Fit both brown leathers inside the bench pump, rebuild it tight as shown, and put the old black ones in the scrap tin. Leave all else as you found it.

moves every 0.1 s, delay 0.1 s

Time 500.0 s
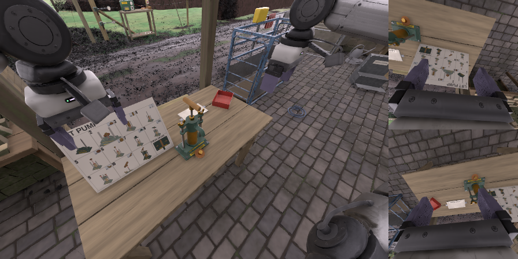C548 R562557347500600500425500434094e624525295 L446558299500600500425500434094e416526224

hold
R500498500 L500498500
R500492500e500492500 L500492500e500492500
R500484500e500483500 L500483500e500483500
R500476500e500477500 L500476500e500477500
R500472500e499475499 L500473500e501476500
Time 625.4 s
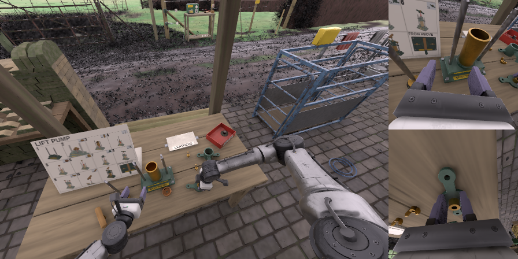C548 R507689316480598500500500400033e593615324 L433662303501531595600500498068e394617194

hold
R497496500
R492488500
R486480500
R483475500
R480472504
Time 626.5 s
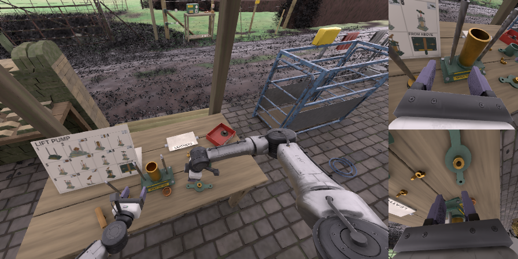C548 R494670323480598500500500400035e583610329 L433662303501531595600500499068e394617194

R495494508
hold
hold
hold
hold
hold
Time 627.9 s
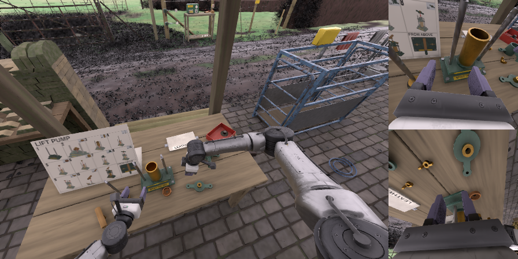C548 R491666328480598500500500400035e581609330 L433662303502531595600502497068e394617194

L507494500504509513500
L510492499505512517500e498498499
L512491499506514520500e499499499
L514491498507516524500e499499498
L516490497509518528500e498497498
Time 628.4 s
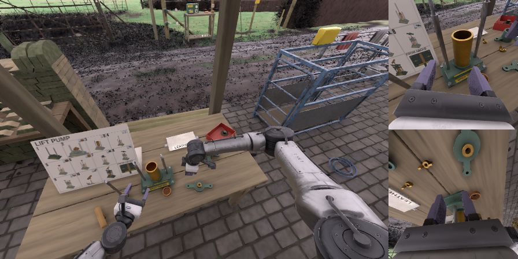C548 R491666327480598500500500400035e581609330 L438658303513525596593531480068e393615194

L518491495511520532500e498497497
L520492492512522535500e498497497
L521494490513523539500e498497498
L520497488515524542500e497497497
L520500486516525544500e497496496
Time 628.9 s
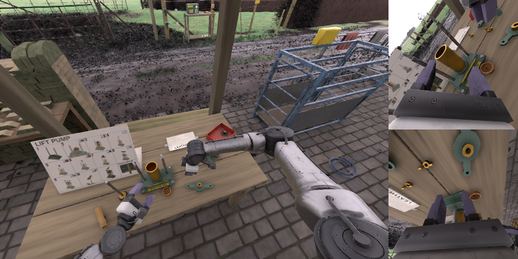C548 R491666327480598500500500400035e581609330 L449654298538520590536587466068e392613192

L518503483518526547500e497496496
L517507482519527549500e497496496
L513511481521528551500
L509513481522529552500
L504516481522529553500e497495496
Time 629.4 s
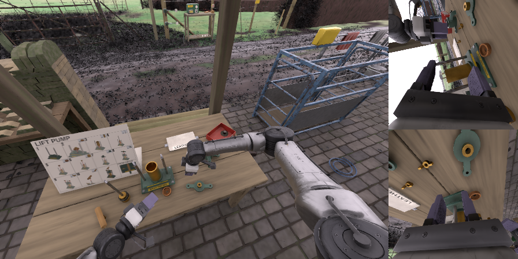C548 R491666328480598500500500400035e581609330 L456658290555531577451587499068e390611190

L499517483523530554500e497495496
L493519484523530555500e497495496
L488518486522531555500e496493497
L482517489521531555500e497495496
L477514493520530554500e497495496
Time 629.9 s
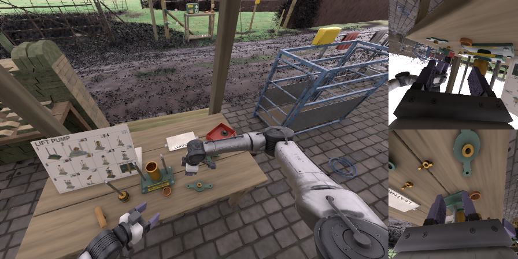C548 R491666328480598500500500400035e581609330 L453667282550557565420502560068e389608188

L473510496520529554500e497494496
L471507498518528553500e497495496
L469503500516527552500e497494496
L469498502514525551500e497495495
L469493505513523549500e498496496
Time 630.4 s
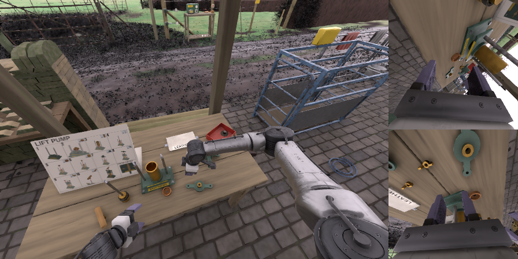C548 R491666328480598500500500400035e581609330 L436670280517571569505430571068e387605186

L470489506512520547500e498497496
L472486506510518545500e498496497
L475484506509515542500e498497497
L478482506508513538500e499498497
L481481505507511535500e499498497
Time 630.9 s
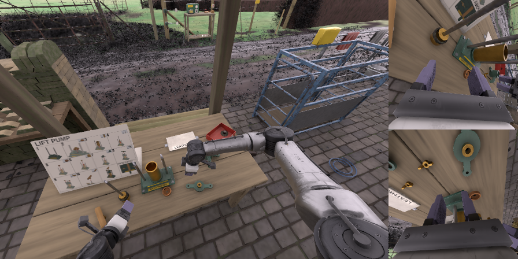C548 R491666328480598500500500400035e581609330 L423664283490560579570448548068e386603185

L484481504506509532500e499497498
L486483503505507528500e499498498
L489484503504505524500e499499498
L491486502503504519500e499498498
L494489502503503515500e500499499
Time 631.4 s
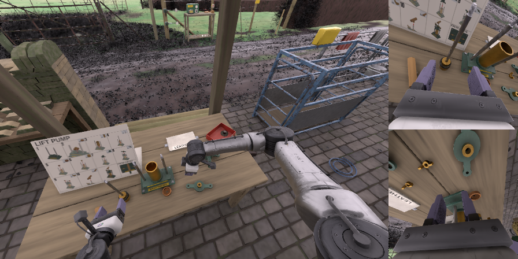C548 R491666328480598500500500400035e581609330 L416655285475543586593488534068e385602183

L496492501502502511500e500500499
L498496501501501506500
L499498500501500503500
hold
L500500500500500500500
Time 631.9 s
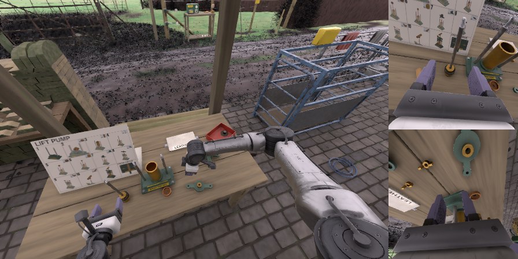C548 R491666328480598500500500400035e581609330 L414652285471537588595500531068e385602183

hold
L500501500500500500480
L499515502500500499500
L499533506
L497547514
L495552520
L493540521
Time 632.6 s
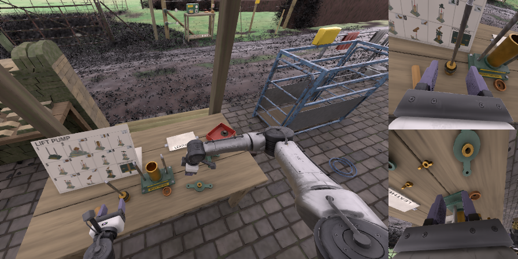C548 R491666327480598500500500400035e581609330 L413663288471537588595499531055e388609185

L494522517
L496508510
L498503504
hold
hold
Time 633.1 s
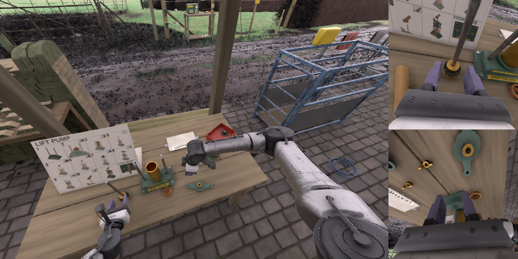C548 R491666328480598500500500400035e581609330 L411675296471537588595499531048e393616191

L497503513e503498513
L494507524
L494507527
L495505519
L497503509
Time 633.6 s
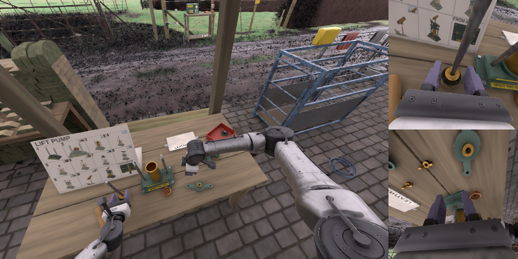C548 R491666328480598500500500400035e581609330 L409677304471537588595499531048e396617199

hold
hold
hold
hold
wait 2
L500501499
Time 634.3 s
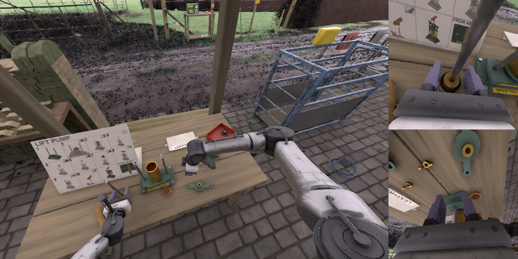C548 R491666328480598500500500400035e581609330 L408678306471537588595500531048e397617200

hold
hold
hold
R500500500500500500524 L500500500500500500479
hold
hold
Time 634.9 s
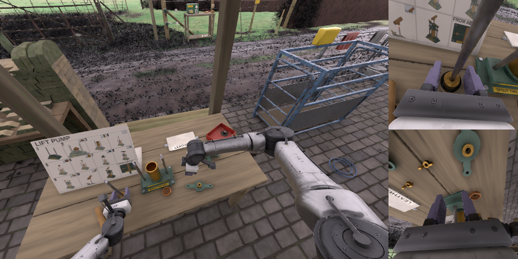C548 R491666328480598500500500400035e581609330 L409678305471537588595500531048e397618200

hold
hold
hold
hold
L500500500500500500496
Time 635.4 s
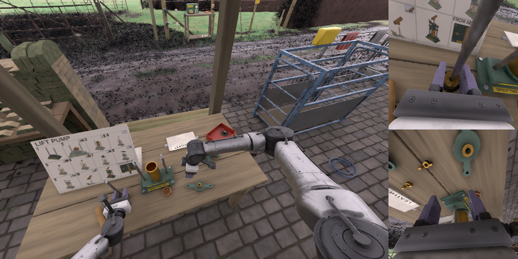C548 R491666328480598500500500400059e581609330 L409678305471537588595500531030e397618200

R499500499500499499500 L500497500
R494502495500491496500 L500485500
R487504490501482492500 L500471501
R479505486502474488500 L498457501
R476506484504470486500 L498448501
R475506483506467486500 L499445500
